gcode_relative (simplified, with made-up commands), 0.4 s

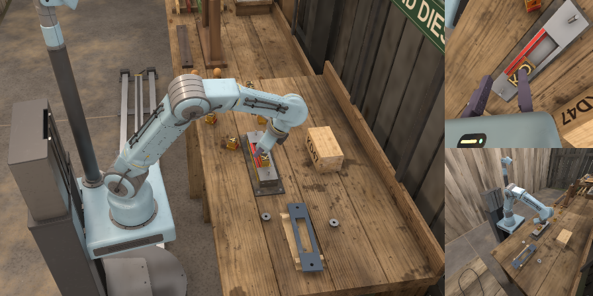R 506 -34 111, -30 30 -91, 69 72 1, 45. Base. Camera 82 -1012 1084, 21 70 -68, 96 -28 0

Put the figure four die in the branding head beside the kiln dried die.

G91 G1 X-8.8 Y8.7 Z-3.2 A-8.0 B-8.8 C38.1 S44.8
